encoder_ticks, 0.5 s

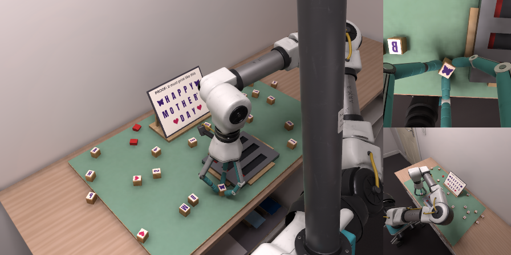R joints 146 45 -111 129 -63 80 13, 383 -107 37, 0 0 -100, -45 -89 0, 20, tips 0 -15 198, 16 6 198, -16 7 198. Torso joints 152. Base. Camera 11 351 780, 55 -51 -66, -68 -73 0
3714,2563,782,3520,1329,2963,2196,20,0,-15,198,16,6,198,-16,7,198,152,0,0,2048

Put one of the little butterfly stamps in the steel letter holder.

3742,2651,800,3467,1352,3063,2021,5,0,-10,196,2,2,194,-2,3,194,152,0,0,2048
